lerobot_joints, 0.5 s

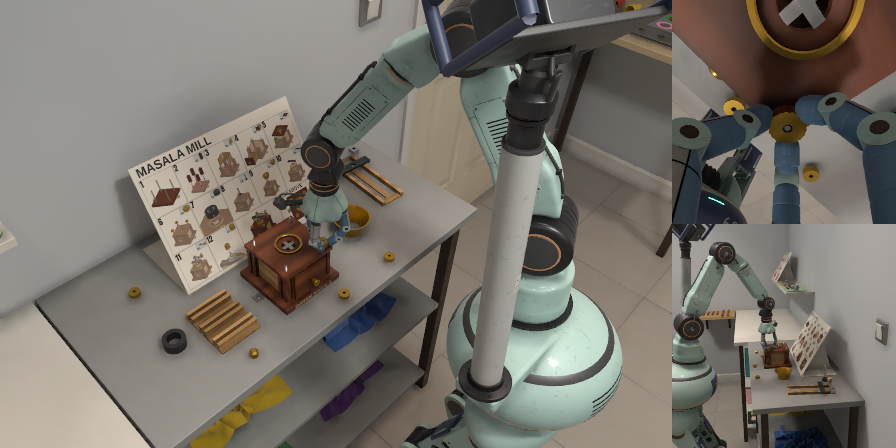R joints -24 18 121 -4 35 96, 365 163 118, 0 0 -100, 36 -93 0, 18, tips 0 -17 147, 20 6 147, -11 9 145. Torso joints 305. Base. Camera -310 814 1049, 51 -52 -68, -70 -71 2
{"j1.pos": -23.7, "j2.pos": 18.4, "j3.pos": 121.5, "j4.pos": -4.1, "j5.pos": 34.9, "j6.pos": 95.5, "grip.pos": 13, "thumb_x.pos": 0.0, "thumb_y.pos": -16.6, "thumb_z.pos": 146.9, "index_x.pos": 20.2, "index_y.pos": 5.5, "index_z.pos": 146.9, "middle_x.pos": -11.0, "middle_y.pos": 8.8, "middle_z.pos": 145.0, "t1.pos": 304.6, "forward.pos": 0.0, "left.pos": 0.0, "turn_left.pos": 0.0}

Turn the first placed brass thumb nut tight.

{"j1.pos": -23.8, "j2.pos": 18.5, "j3.pos": 121.3, "j4.pos": -4.7, "j5.pos": 34.6, "j6.pos": 103.7, "grip.pos": 3, "thumb_x.pos": 1.0, "thumb_y.pos": 0.1, "thumb_z.pos": 138.9, "index_x.pos": -6.8, "index_y.pos": 3.5, "index_z.pos": 134.9, "middle_x.pos": -2.0, "middle_y.pos": -6.2, "middle_z.pos": 137.0, "t1.pos": 304.7, "forward.pos": 0.1, "left.pos": 0.0, "turn_left.pos": 0.0}
